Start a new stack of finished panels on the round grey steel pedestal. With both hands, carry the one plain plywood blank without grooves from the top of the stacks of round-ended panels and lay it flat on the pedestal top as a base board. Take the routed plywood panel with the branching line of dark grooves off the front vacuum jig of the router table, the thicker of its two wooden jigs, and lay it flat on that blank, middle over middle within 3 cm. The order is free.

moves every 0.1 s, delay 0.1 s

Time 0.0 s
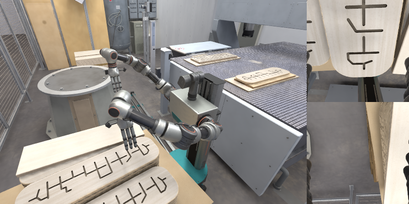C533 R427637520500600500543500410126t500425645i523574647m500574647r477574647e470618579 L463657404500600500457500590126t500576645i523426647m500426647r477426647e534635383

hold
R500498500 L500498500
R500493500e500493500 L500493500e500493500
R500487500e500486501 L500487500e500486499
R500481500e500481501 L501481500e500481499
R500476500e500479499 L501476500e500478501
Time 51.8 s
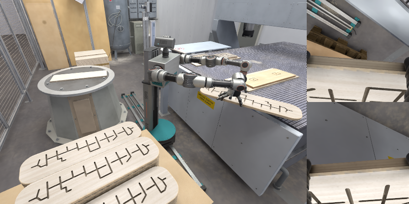C533 R654675518513597522419498558126t500425645i523603629m500574646r477603629e564626517 L687674565483597480582502442126t500575645i523397629m500427647r477398629e644630640

Lm500496499 B487507475
B492505484
B496502492
hold
hold
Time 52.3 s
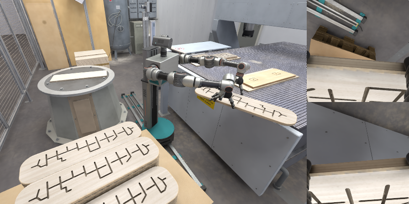C533 R639675513515597520424498565126t500425645i523603629m500574647r477603629e549626520 L676674557482597482576502435126t500575645i523397629m500426647r477398629e639630636

hold
Lt500504498
hold
Lm500497498
hold
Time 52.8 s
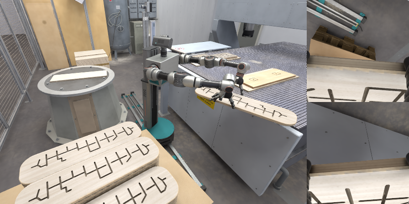C533 R639675513515597521424498565126t500424645i523603629m500574647r477603629e549626520 L677675557482597482576502436126t500574645i523397629m500426647r477398629e640630636

hold
hold
B500501499
Rm500502500 B497502494
B492504486
Rt500496499 Lm500497499 B487507476
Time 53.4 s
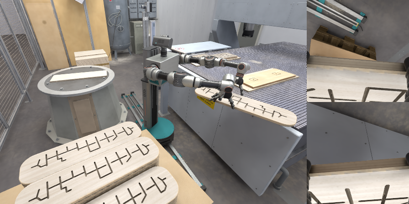C533 R638676513515597521425498566126t500424645i523603629m500574647r477603629e548626521 L676675556482597482576502435126t500575645i523397629m500426646r477398629e639630635

Rm500502499 B482509467
B477511459
Rt500496498 B472513452
B467514444
B462514438
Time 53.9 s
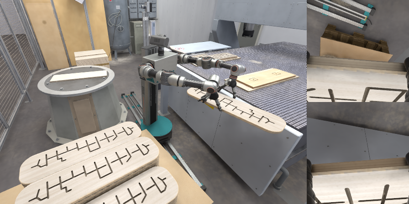C533 R609676508518597518435498576126t500424646i523603629m500574647r477603629e525626528 L653675545479597485565503424126t500575645i523397629m500426646r477398629e631630630

Lt500504499 B458513433
Lm500497499 B454512428
Rm500503498 B450511424
L483493496495510500500 B446508422
R512491513498491495500t500497497 Lt500503498 B444504421
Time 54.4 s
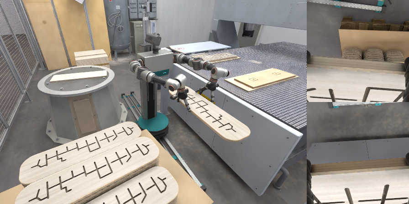C533 R552676511522597512458498591126t500424645i523603629m500574647r477603629e478626552 L604675535475597492542503409126t500576645i523397629m500427647r477398629e607630622

B444501420
L481492498 B444499420
Rt500496498 B446495421
Rm500501500 B449491424
B452489428
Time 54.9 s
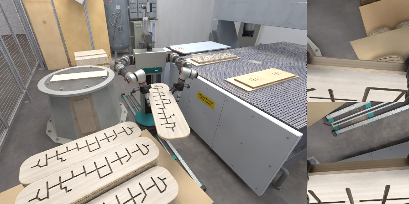C533 R482675531525597504488499599126t500424644i523603629m500575646r477603629e424626593 L539675538474597499513503401126t500575645i523397629m500426646r477398629e568630621

R516492506m500501500 B456488433
Rm500501500 Lm500497499 B461487438
Rt500496499m500501500 B467486444
Rm500499500 Lt500502499 B472487451
B477488459
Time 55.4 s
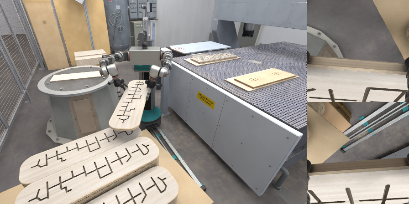C533 R427675558526597498512499599126t500424645i523603629m500575646r477603629e385626634 L484674552475597505488502401126t500576645i523397629m500426647r477398629e532630625

B482490467
B487493476
B492495485
Lt500502500 B497497493
Lm500498500
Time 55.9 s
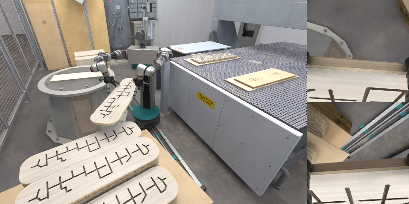C533 R406675572525597495522499598126t500424645i523603629m500574646r477603629e370626655 L462674560476597508479502402126t500576645i523397629m500426646r477398629e514630629

Rm500500501
Rt500497499 Lt500502499
Lm500499499
hold
Rt500497498
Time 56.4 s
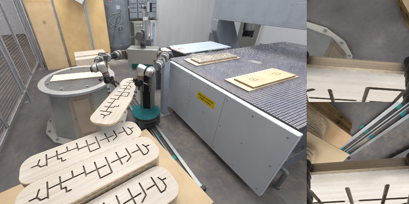C533 R406675572525597496522499598126t500424645i523603629m500574647r477603629e370626655 L462675559476597508479502402126t500575645i523397629m500425647r477398629e514630629

hold
Rm500499500 Lt500503498m500500499
Lm500501500
hold
Rm500500499
hold
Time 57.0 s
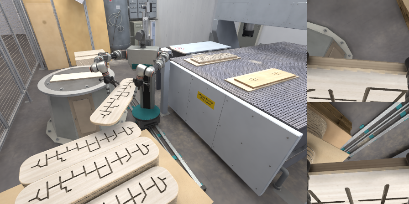C533 R406675572525597496522499598126t500423644i523603629m500574647r477603629e370626655 L462675559476597508479502402126t500576644i523397629m500426646r477398629e514630629

Lm500501501 B499500499
Rt500499500 Lt500501500 B497499494
B494496486
Rt500500501 B490493477
Rm500500501 B486490468
B482487460
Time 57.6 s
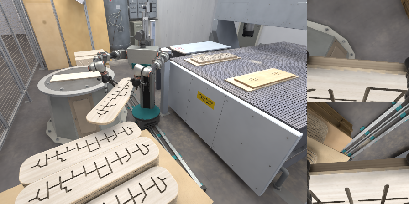C533 R399675577525597495526499597126t500424645i523603629m500574646r477603629e365626662 L454675562476597509475503403126t500576645i523397629m500426646r477398629e508630630

Rt500500499 B479484454
Lt500501500m500502501 B476480447
B474477441
Rt500498499 B472473435
Rm500498501 Lt500501499 B471469431
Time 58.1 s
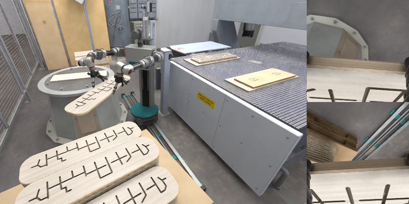C533 R361675607523597490543499590126t500425645i523603629m500575646r477603629e344626697 L413675583478597514457503410126t500575645i523397629m500426647r477398629e478630639

B471465427
Rt500499499m500498500 B471462423
B472459421
Rt500499499 B475456420
Lm500502500 B477454419
